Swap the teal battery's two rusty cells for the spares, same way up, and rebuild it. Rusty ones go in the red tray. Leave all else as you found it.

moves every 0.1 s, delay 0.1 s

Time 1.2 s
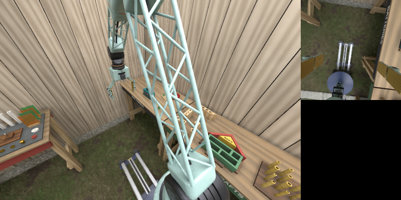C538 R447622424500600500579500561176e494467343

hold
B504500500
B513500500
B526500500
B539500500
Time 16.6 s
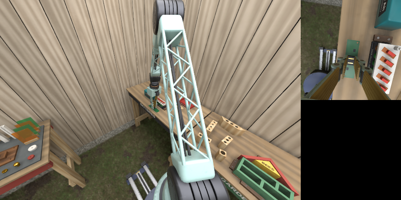C538 R513678453500600500580500561023e522495387

hold
hold
R500497500
R500492500
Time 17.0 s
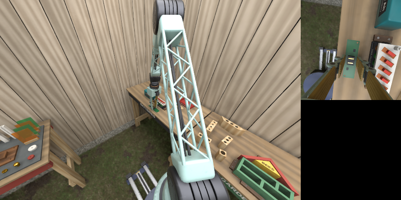C538 R513678453500600500580500561040e522495387

R500481500
R500469500
R500461501
R502460501
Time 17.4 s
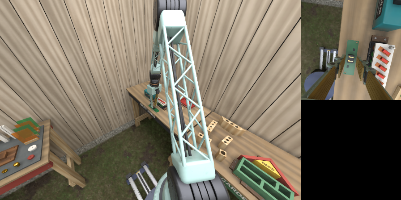C538 R513670453500600500580500561040e522491383

R508466506499500500534
R517475512
R526485520
R533494526
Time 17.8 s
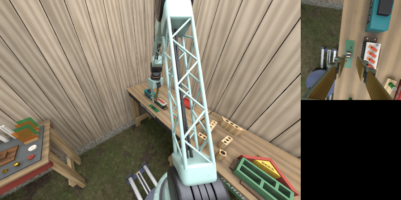C538 R516655456500600501580500561041e526484376

R533502526
R528510522
R519512515
R510512507
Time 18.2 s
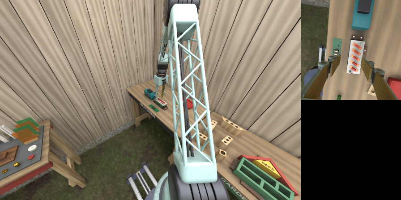C538 R528654465499600499580501561074e533488381

R503508502
hold
hold
hold
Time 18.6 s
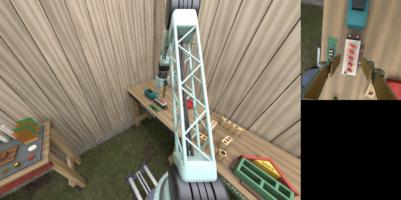C538 R532659467500600499580501561074e535491384

R500505500
R500509500
R500514500
R499516500
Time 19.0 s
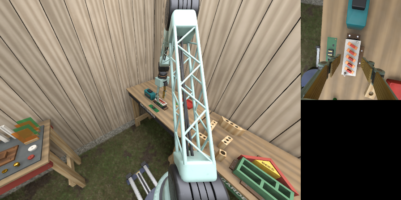C538 R532660467500600500580500561074e535492385

R499514500
R500509500
R501504499
hold
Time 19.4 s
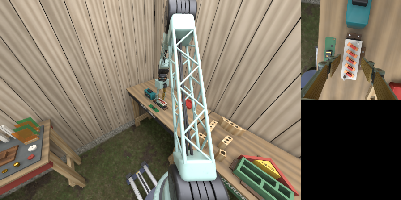C538 R532666467500600500580500561074e534495388

hold
R499500500500500500460
R500500500500500500460
R500500500500500500460
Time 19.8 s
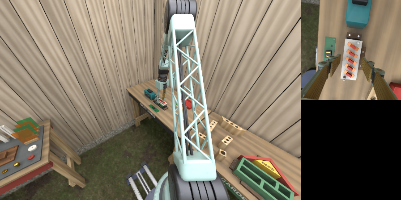C538 R532666467500600500580500561070e534495388

R500500500500500500460
R500500500500500500490
R500500500500500500490
R500499500500500500490
R500494500
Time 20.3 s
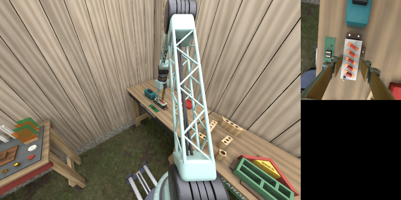C538 R532666467500600500580500561057e534495388

R501488501
R505483505
R511482511
R520489521
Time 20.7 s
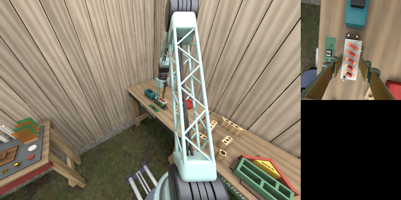C538 R533661469500600500580500561057e535493386

R528500529
R532511534
R532515533
R528518528
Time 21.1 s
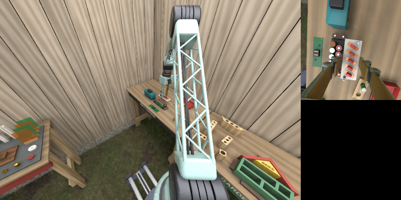C538 R545662481499600498579502561057e541499391

R522520522
R513522513
R506522506
R501521502
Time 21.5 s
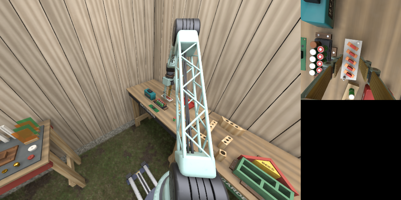C538 R553671489499600499580501561057e547510399

R500518500
R500514499
R500509499
hold
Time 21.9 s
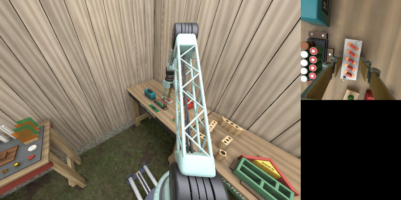C538 R553678489500600500580500561057e547514402

hold
hold
R500501501500500500516
hold
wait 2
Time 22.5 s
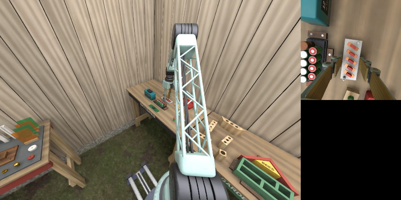C538 R553678489500600500580500561061e547514402

hold
hold
R500496500
R500491500
R499481499
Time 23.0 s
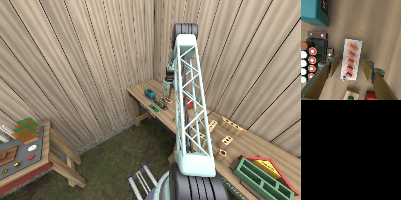C538 R553678489500600500580500561074e547514402

R499471499
R498467494500497500462
R496471485500493500500
R493480474500489500500
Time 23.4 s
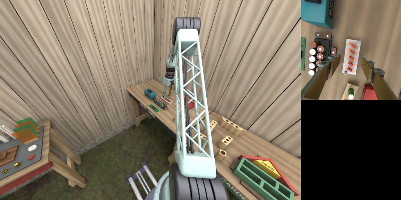C538 R553669489500600500579500561074e547507397

R491488464499486500500
R490495459498484500500
R489498458498483500500
R489500461498483500500
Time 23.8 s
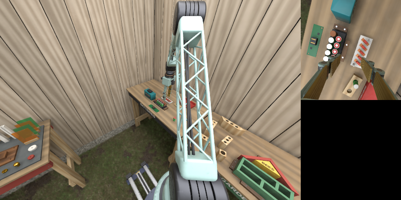C538 R549661474500600502565499576074e544495388

R491502465498485500500
R493504473498489500500
R495504483498493500500
R497504492
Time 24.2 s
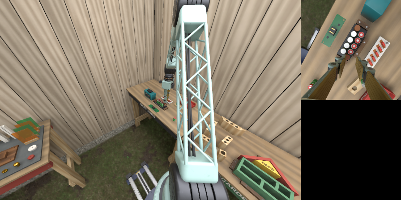C538 R545662460501600502547498588036e542488381

R500503497498499501500
hold
hold
hold
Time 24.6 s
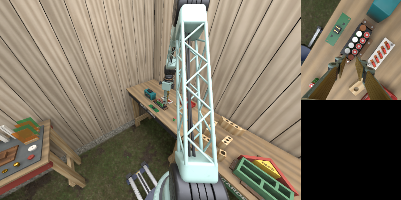C538 R545663457500600501544499590036e542488381

R499505500
R500510500
R500514500
R500514500
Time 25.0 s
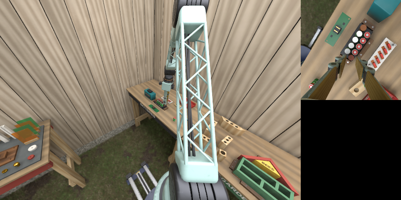C538 R545665457500600500544500590036e542489382

R500512500
R500510500
R500505500
hold
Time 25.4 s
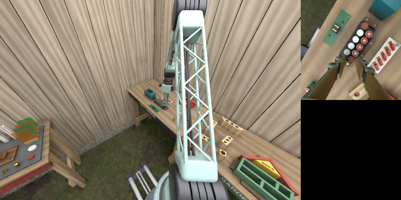C538 R545670457500600500544500590036e542492385

R500500500
R500500500500500500464
hold
hold
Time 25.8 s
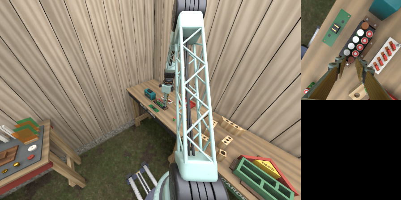C538 R545671457500600500544500590029e542492385

hold
hold
hold
R500496500
R500489500
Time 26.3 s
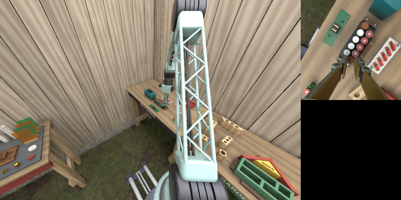C538 R545671457500600500544500590021e542492385

R500478500
R500468500
R502463500
R506464500
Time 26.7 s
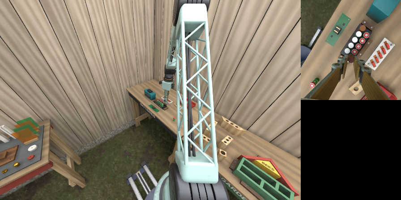C538 R545660457500600501544499590021e542487381

R518473502
R534485503
R547497505
R553504505
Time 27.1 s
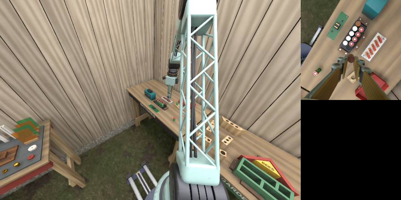C538 R555650458500600500544500590021e546482375

R555507506
R555508505
R555508505
R555507505
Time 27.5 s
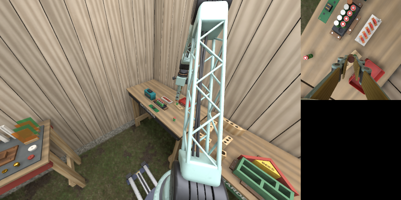C538 R578653460498600499544501590021e560486377

R555508505
R555509505
R552508505
R545509504
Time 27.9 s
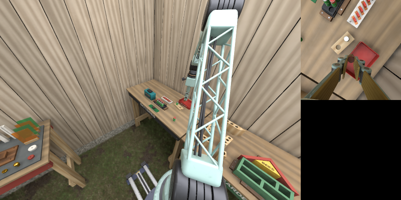C538 R601656463498600499544501590021e574492379

R534509503
R521508502
R510506501
hold
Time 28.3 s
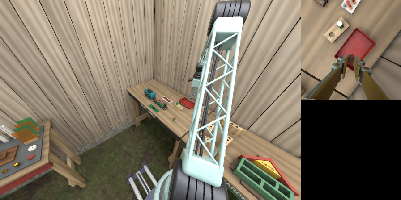C538 R614660464499600500544501590021e583497381

hold
hold
hold
R498504499
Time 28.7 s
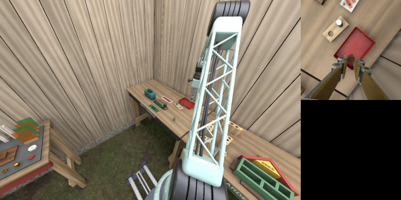C538 R615660464500600500544500590021e583497381

R496510498
R497518498
R499522499
R500520500
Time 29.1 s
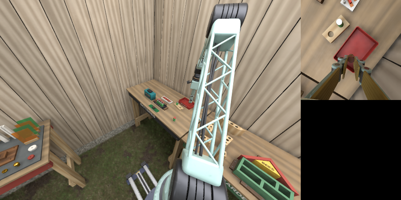C538 R614664463500600500544500590021e583499383

R500515500
R500510500
R500508500
hold
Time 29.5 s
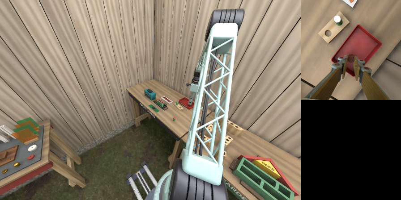C538 R613672463500600500544500590021e584503386

hold
R500500500500500500515
hold
hold
hold
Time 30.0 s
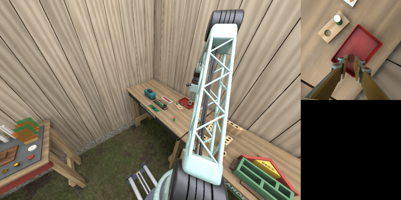C538 R613672463500600500544500590023e584503386

hold
hold
R500499500
R500493500
R500485500
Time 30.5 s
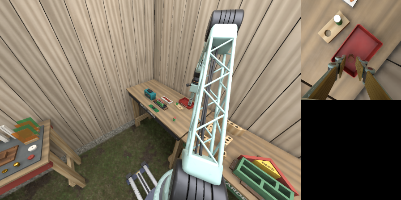C538 R613672463500600500544500590036e584503386

R499474499
R497467497
R489470489
R480480479
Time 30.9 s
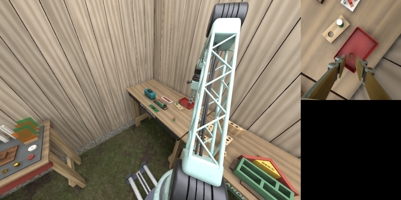C538 R613662463500600500544500590036e582497382

R471491470
R466498464
R463503461
R463505460
